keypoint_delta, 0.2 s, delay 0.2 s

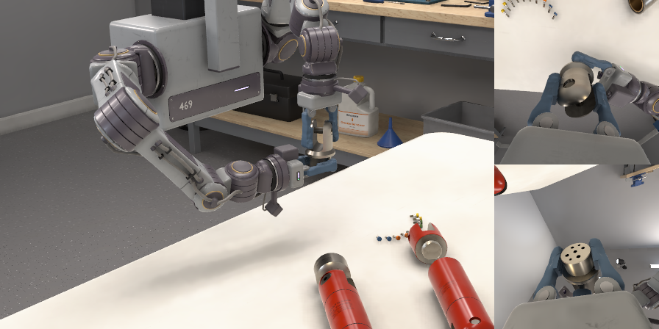R 120 537 1480, 87 0 49, -49 -1 87, 37. L 118 487 1478, 0 100 0, -81 0 -58, 47. Base. Camera 700, -1 34 94, 100 4 0

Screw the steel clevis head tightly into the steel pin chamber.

R501499499514501475483501527 L500498500508501505493501493 B500500500
